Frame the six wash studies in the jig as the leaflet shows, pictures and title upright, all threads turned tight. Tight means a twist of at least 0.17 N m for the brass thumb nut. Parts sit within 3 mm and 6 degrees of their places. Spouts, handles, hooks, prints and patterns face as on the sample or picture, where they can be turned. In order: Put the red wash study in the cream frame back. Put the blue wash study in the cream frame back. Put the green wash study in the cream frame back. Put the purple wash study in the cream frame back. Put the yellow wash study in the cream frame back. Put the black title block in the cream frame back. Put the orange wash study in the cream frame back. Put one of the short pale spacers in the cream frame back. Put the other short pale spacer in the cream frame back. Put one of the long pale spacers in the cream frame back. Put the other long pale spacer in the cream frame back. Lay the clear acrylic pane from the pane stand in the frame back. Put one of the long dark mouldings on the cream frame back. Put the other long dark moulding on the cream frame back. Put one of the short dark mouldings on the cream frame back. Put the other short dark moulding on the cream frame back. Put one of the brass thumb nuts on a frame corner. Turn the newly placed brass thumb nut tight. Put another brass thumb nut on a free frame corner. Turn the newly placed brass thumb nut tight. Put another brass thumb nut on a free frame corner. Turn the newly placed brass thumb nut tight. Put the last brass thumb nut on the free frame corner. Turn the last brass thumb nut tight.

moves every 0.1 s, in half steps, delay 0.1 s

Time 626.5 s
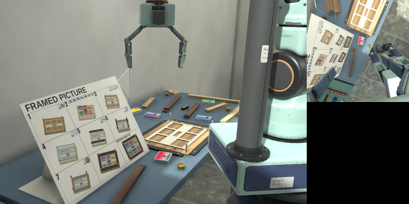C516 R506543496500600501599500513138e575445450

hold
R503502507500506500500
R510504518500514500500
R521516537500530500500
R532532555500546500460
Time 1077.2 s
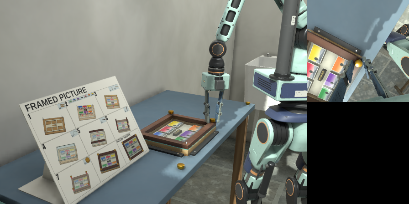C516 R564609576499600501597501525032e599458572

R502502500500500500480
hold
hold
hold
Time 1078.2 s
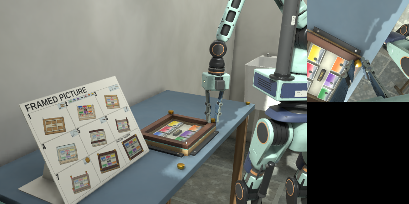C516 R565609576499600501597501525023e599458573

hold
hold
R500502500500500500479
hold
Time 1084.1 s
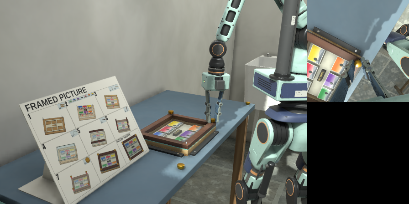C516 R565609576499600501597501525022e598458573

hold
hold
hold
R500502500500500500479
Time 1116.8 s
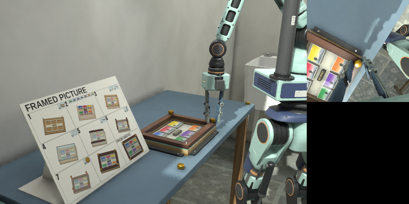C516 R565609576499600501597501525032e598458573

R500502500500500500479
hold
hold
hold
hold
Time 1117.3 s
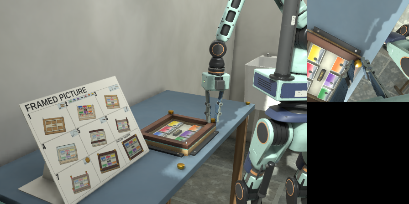C516 R565609576499600501597501525023e598458573

hold
hold
hold
R500500500500500500510
hold
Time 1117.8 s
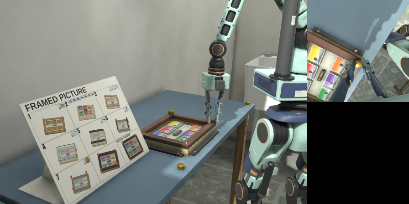C516 R565609576499600501597501525023e598458573

hold
hold
R500502500500500500479
hold
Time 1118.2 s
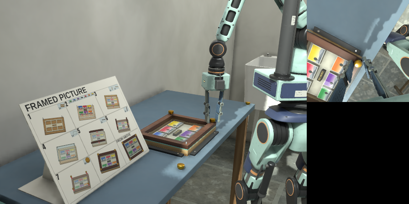C516 R565609576499600501597501525030e599458573

hold
hold
hold
hold
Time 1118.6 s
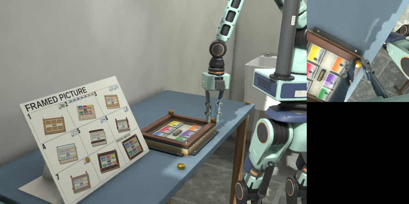C516 R565609576499600501597501525022e598458573

hold
hold
R500500500500500500510
hold
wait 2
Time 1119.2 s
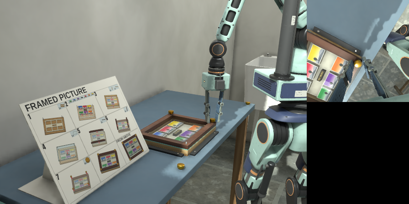C516 R565609576499600501597501525032e599458573

R500502500500500500480
hold
hold
hold
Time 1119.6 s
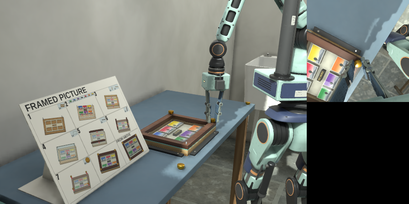C516 R565609576499600501597501525023e598458573

hold
hold
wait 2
R500500500500500500510
hold
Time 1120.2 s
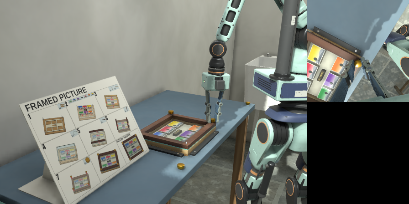C516 R565609576499600501597501525022e598458573

hold
hold
R500502500500500500479
hold
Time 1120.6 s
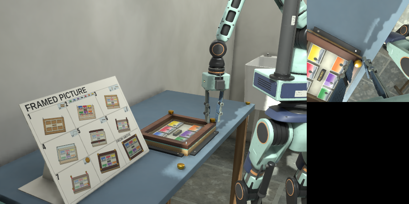C516 R565609576499600501597501525032e599458573

hold
hold
hold
hold
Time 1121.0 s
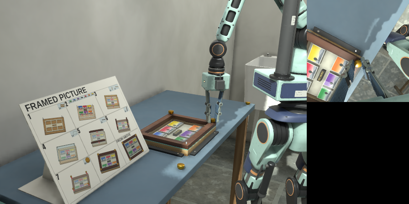C516 R565609576499600501597501525022e598458573

hold
hold
R500500500500500500510
hold
hold
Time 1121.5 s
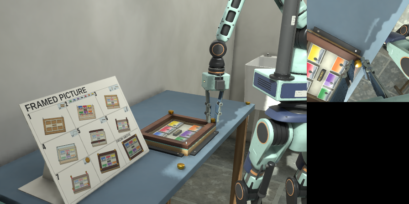C516 R565609576499600501597501525032e599458573

hold
R498502500500500500480
hold
hold
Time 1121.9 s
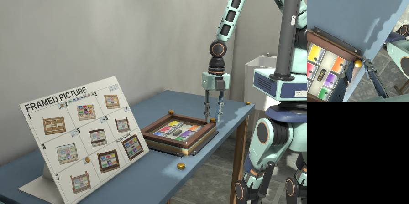C516 R565609576499600501597501525023e598458573

hold
hold
hold
hold
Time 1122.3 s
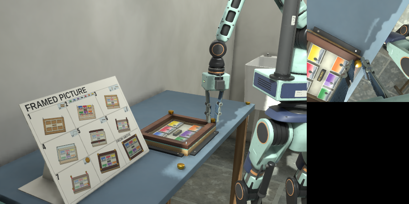C516 R565609576499600501597501525022e598458573

hold
R500500500500500500510
hold
hold
hold
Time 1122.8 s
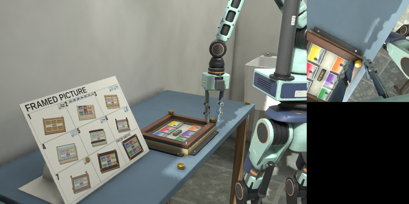C516 R565609576499600501597501525032e598458573

R500502500500500500490
R500502500500500500479
hold
hold
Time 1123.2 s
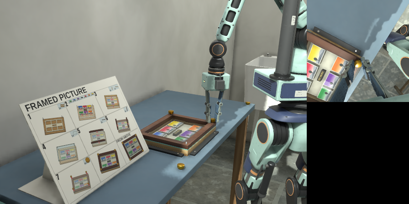C516 R565609576499600501597501525023e598458573

hold
hold
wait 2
R500500500500500500510
hold
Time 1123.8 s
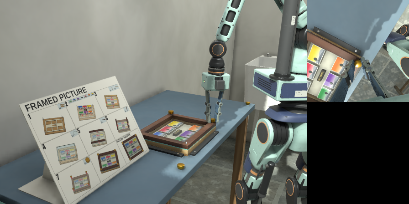C516 R565609576499600501597501525023e598458573

hold
hold
R500502500500500500490
R500502500500500500490
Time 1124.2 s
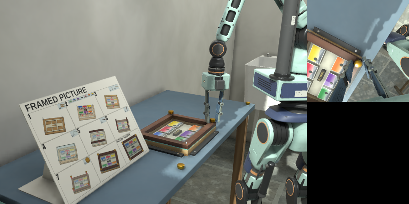C516 R565609576499600501597501525032e598458573

R500502500500500500490
R500500500500500500490
R500500500500500500490
R500500500500500500490
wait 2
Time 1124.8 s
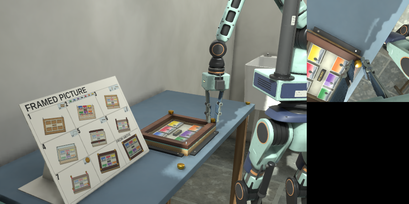C516 R565609576499600501597501525023e598458573

hold
hold
hold
hold
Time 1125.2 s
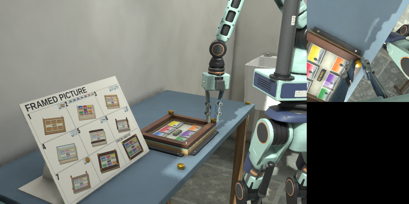C516 R565609576499600501597501525022e598458573

R500500500500500500510
R500500500500500500509
hold
hold
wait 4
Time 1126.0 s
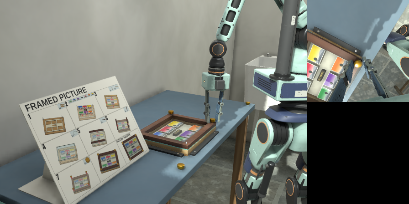C516 R565609576499600501597501525032e599458573

R500502500500500500480
hold
hold
hold
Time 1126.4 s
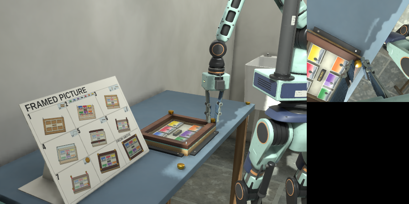C516 R565609576499600501597501525022e598458573

hold
hold
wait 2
R500500500500500500510
hold
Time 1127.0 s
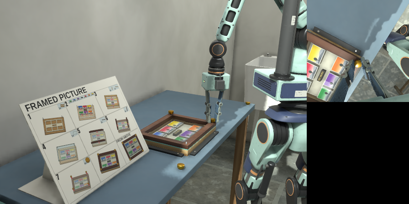C516 R565609576499600501597501525024e598458573

hold
hold
R498502500500500500479
hold
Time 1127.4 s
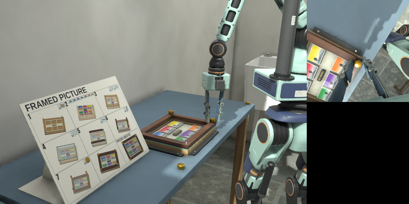C516 R565609576499600500597501525030e598458573

hold
hold
hold
hold
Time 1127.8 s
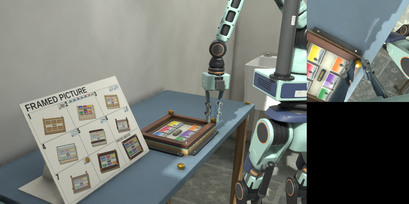C516 R565609576499600501597501525022e598458573

hold
hold
R500500500500500500510
hold
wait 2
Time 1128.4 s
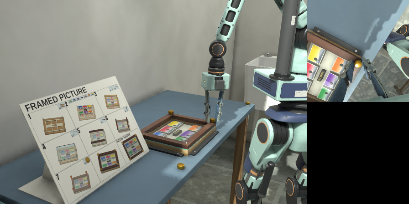C516 R564609576499600501597501525032e598458573

R500502500500500500479
hold
hold
hold
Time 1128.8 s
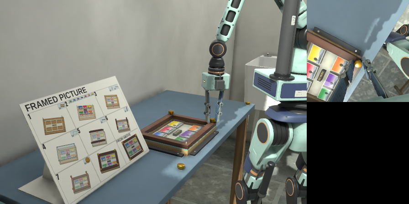C516 R565609576499600500597501525023e598458573

hold
hold
hold
hold
R500500500500500500510
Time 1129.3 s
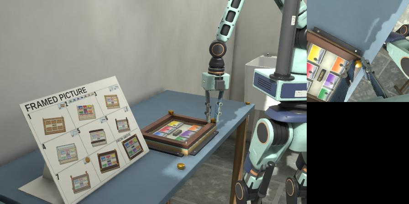C516 R565609576499600501597501525022e598458573

hold
hold
hold
R500502500500500500490
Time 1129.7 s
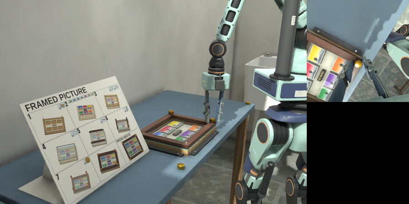C516 R565609576499600501597501525032e598458573

R500502500500500500479
hold
hold
hold
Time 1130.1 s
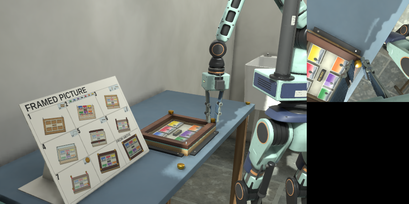C516 R565609576499600501597501525022e598458573

hold
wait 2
R500500500500500500510
hold
hold
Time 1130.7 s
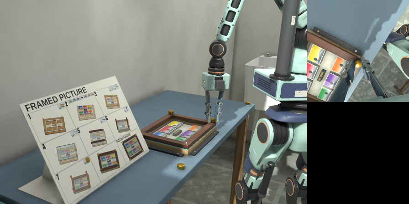C516 R565609576499600501597501525025e598458573

hold
R500502500500500500479
hold
hold
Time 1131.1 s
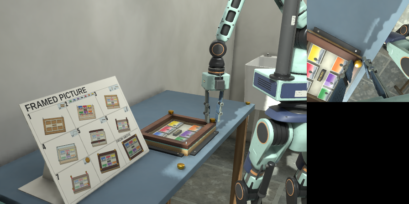C516 R565609576499600500597501525030e598458573

hold
hold
hold
hold
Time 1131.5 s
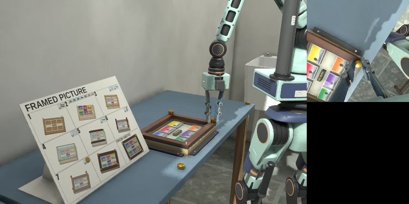C516 R565609576499600501597501525022e598458573

hold
R500500500500500500510
hold
hold
hold
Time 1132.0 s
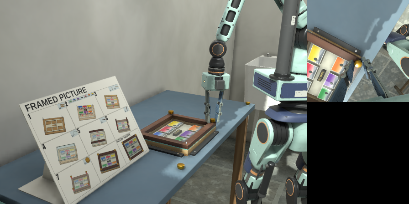C516 R565609576499600500597501525032e599458573

R500502500500500500479
hold
hold
hold
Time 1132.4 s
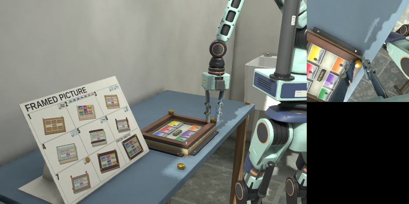C516 R565609576499600500597501525023e598458573

hold
hold
hold
hold
R500500498500500500510
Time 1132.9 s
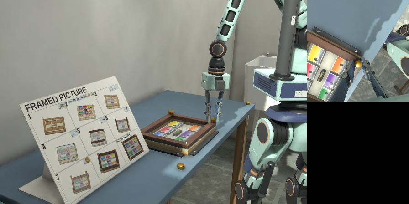C516 R565609576499600500597501525022e598458573

hold
hold
hold
R500502502500500500479
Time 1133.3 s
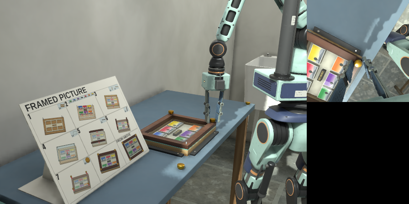C516 R565609576499600500597501525032e599458573

hold
hold
hold
hold
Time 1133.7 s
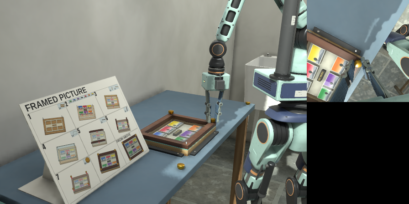C516 R565609576499600500597501525022e598458573

hold
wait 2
R500500500500500500510
hold
hold
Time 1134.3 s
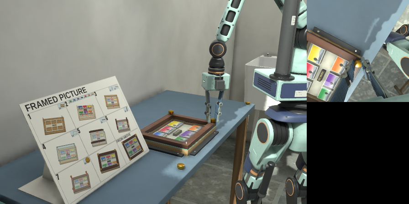C516 R565609576499600500597500525030e598458573

hold
R500502500500500500479
hold
hold
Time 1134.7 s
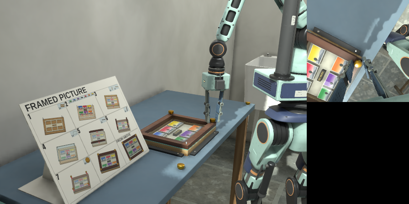C516 R565609576499600500597501525023e598458573

hold
hold
hold
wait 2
R500500498500500500510
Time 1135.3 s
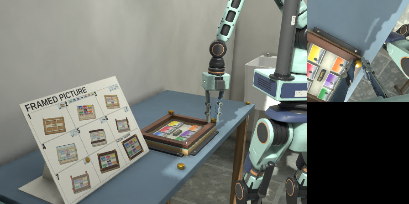C516 R565609576499600500597501525022e598458573

hold
hold
hold
R500502502500500500479
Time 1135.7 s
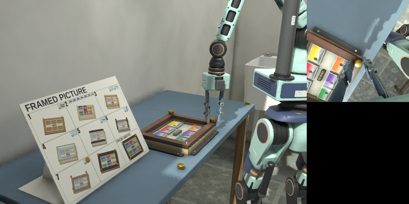C516 R565609576499600501597501525032e599458573

hold
hold
hold
hold
